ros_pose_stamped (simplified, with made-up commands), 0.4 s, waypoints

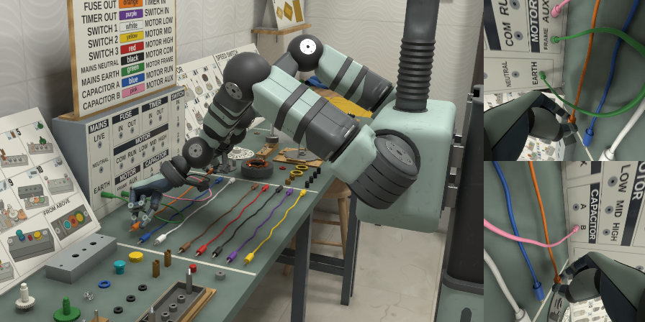R 580 -179 31, 1 -59 -81, 100 1 1, 1, tips 12 31 104, 13 51 106, 6 38 53, -8 36 47. L 580 203 31, 1 59 -81, -100 0 -1, 1, tips 12 -29 105, 13 -48 107, 5 -38 53, -8 -35 47. Base. Camera -43 1190 566, 34 -88 -32, -93 -37 3
right_pose: {position: {x: 0.5798, y: -0.1792, z: 0.0312}, orientation: {x: 0.671, y: 0.674, z: -0.217, w: 0.222}}
right_gripper: {position: 0.0005}
right_thumb: {thumb_x: 0.0122, thumb_y: 0.0312, thumb_z: 0.1043}
right_index: {index_x: 0.0129, index_y: 0.0508, index_z: 0.1057}
right_middle: {middle_x: 0.0055, middle_y: 0.0378, middle_z: 0.0528}
right_ring: {ring_x: -0.0085, ring_y: 0.0355, ring_z: 0.0474}
left_pose: {position: {x: 0.5799, y: 0.2027, z: 0.0315}, orientation: {x: -0.672, y: 0.672, z: 0.215, w: 0.224}}
left_gripper: {position: 0.0014}
left_thumb: {thumb_x: 0.0122, thumb_y: -0.0292, thumb_z: 0.1052}
left_index: {index_x: 0.0131, index_y: -0.0485, index_z: 0.1067}
left_middle: {middle_x: 0.0053, middle_y: -0.0379, middle_z: 0.0528}
left_ring: {ring_x: -0.0085, ring_y: -0.0354, ring_z: 0.0469}
base: {forward: 0.0000, left: 0.0000, turn_left: 0.000}

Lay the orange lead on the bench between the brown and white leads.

right_pose: {position: {x: 0.5001, y: -0.1834, z: 0.0469}, orientation: {x: 0.671, y: 0.674, z: -0.217, w: 0.222}}
right_gripper: {position: 0.0000}
right_thumb: {thumb_x: 0.0132, thumb_y: 0.0385, thumb_z: 0.1025}
right_index: {index_x: 0.0139, index_y: 0.0433, index_z: 0.1032}
right_middle: {middle_x: 0.0055, middle_y: 0.0374, middle_z: 0.0542}
right_ring: {ring_x: -0.0084, ring_y: 0.0352, ring_z: 0.0477}
left_pose: {position: {x: 0.4991, y: 0.1983, z: 0.0462}, orientation: {x: -0.672, y: 0.672, z: 0.216, w: 0.224}}
left_gripper: {position: 0.0000}
left_thumb: {thumb_x: 0.0132, thumb_y: -0.0394, thumb_z: 0.1019}
left_index: {index_x: 0.0152, index_y: -0.0370, index_z: 0.1033}
left_middle: {middle_x: 0.0052, middle_y: -0.0371, middle_z: 0.0546}
left_ring: {ring_x: -0.0085, ring_y: -0.0358, ring_z: 0.0486}
base: {forward: -0.0001, left: 0.0000, turn_left: 0.000}
